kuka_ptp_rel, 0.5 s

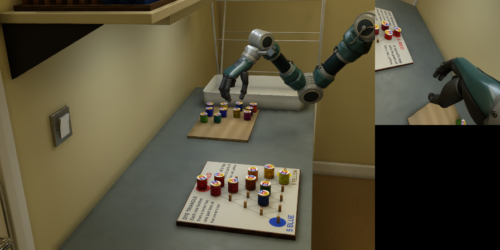R joints 1 37 40 117 37 -96 4, 415 -485 208, 5 -2 -100, 93 -36 5, 39, tips 15 20 125, 24 73 125, 6 74 125, -10 40 66, -22 40 59. Torso joints 792. Base. Camera 1589 511 708, -64 -68 -37, -72 69 -4

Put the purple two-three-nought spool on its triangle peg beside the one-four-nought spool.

PTP_REL {A1 -11.37, A2 -7.22, A3 19.44, A4 -0.93, A5 3.78, A6 3.16, A7 -11.55}
GRIP(38.6)
